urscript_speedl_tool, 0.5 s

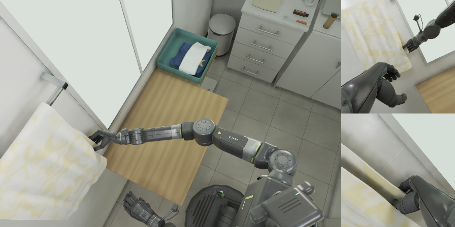R -412 1081 293, -74 10 -67, -67 0 74, 5, tips 16 38 123, 21 57 125, 4 59 125, -13 56 122, -28 58 109. L -215 1204 92, -46 71 54, 67 67 -31, 49, tips 15 -15 124, 21 -79 125, 4 -79 126, -13 -80 122, -27 -81 109. Base. Camera 1405, -4 92 39, 100 4 0

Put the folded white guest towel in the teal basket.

speedl(in_tool([0.001, -0.003, -0.001, 0.00, 0.00, 0.00]), a=5) # right
rq_move(255) # right
set_thumb([-0.002, 0.002, 0.004]) # right
set_index([0.000, -0.008, 0.001]) # right
set_middle([0.000, -0.011, 0.002]) # right
set_ring([0.000, -0.015, 0.000]) # right
set_little([0.000, -0.017, 0.000]) # right
speedl(in_tool([0.000, 0.000, 0.000, 0.00, 0.00, 0.00]), a=5) # left
rq_move(124) # left
set_thumb([0.000, 0.000, 0.000]) # left
set_index([0.000, 0.000, 0.000]) # left
set_middle([0.000, 0.000, 0.000]) # left
set_ring([0.000, 0.000, 0.000]) # left
set_little([0.000, 0.000, 0.000]) # left
set_base([0.000, 0.000, 0.000])
